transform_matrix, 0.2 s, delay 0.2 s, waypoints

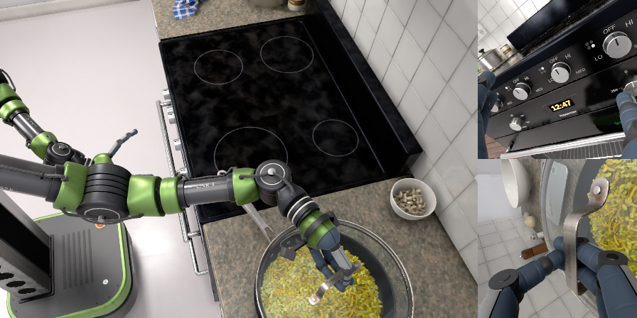R 809 -570 1132, 31 -76 -57, -22 53 -82, 0, tips 0 3 140, 12 4 145, -12 4 145. L 438 12 872, 97 22 -8, 13 -78 -61, 126, tips 0 75 145, 12 -73 147, -12 -74 146. Camera 549 -731 1901, 15 53 -84, 97 -26 1
right matrix: -0.927 -0.220 0.305 0.809 -0.376 0.531 -0.759 -0.570 0.005 -0.818 -0.575 1.132; gripper: 0.000; thumb: 0.000 0.003 0.140; index: 0.012 0.004 0.145; middle: -0.012 0.004 0.145
left matrix: 0.193 0.128 0.973 0.438 -0.586 -0.780 0.220 0.012 0.787 -0.613 -0.076 0.872; gripper: 0.126; thumb: 0.000 0.075 0.145; index: 0.012 -0.073 0.147; middle: -0.012 -0.074 0.146

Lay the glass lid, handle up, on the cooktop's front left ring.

right matrix: -0.889 -0.268 0.371 0.807 -0.457 0.509 -0.729 -0.516 0.007 -0.818 -0.575 1.134; thumb: 0.000 0.015 0.132; index: 0.012 -0.013 0.136; middle: -0.012 -0.011 0.137
left matrix: 0.193 0.129 0.973 0.437 -0.586 -0.780 0.219 0.013 0.787 -0.612 -0.075 0.872; thumb: 0.000 0.075 0.146; index: 0.012 -0.074 0.147; middle: -0.012 -0.074 0.147
